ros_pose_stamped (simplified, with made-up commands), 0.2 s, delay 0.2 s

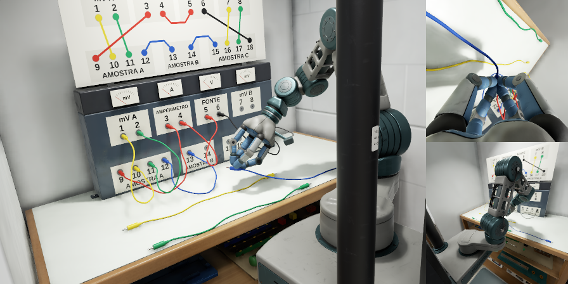R 465 -1 84, 13 70 -70, 41 60 69, 3, tips 0 -13 157, 13 0 157, 0 9 156, -10 0 156. Base. Camera -341 549 441, 83 -49 -28, -53 -84 -10
pose: {position: {x: 0.4649, y: -0.0014, z: 0.0843}, orientation: {x: -0.218, y: -0.895, z: -0.388, w: 0.020}}
gripper: {position: 0.0028}
thumb: {thumb_x: 0.0000, thumb_y: -0.0126, thumb_z: 0.1574}
index: {index_x: 0.0133, index_y: 0.0000, index_z: 0.1574}
middle: {middle_x: 0.0000, middle_y: 0.0092, middle_z: 0.1558}
ring: {ring_x: -0.0099, ring_y: 0.0000, ring_z: 0.1558}
base: {forward: 0.0000, left: 0.0000, turn_left: 0.000}

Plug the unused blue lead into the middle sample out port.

pose: {position: {x: 0.4966, y: -0.0148, z: 0.0881}, orientation: {x: -0.338, y: -0.826, z: -0.451, w: 0.016}}
gripper: {position: 0.0000}
thumb: {thumb_x: 0.0000, thumb_y: -0.0006, thumb_z: 0.1512}
index: {index_x: -0.0038, index_y: 0.0000, index_z: 0.1473}
middle: {middle_x: 0.0000, middle_y: -0.0044, middle_z: 0.1483}
ring: {ring_x: 0.0036, ring_y: 0.0000, ring_z: 0.1483}
base: {forward: -0.0001, left: 0.0000, turn_left: 0.000}
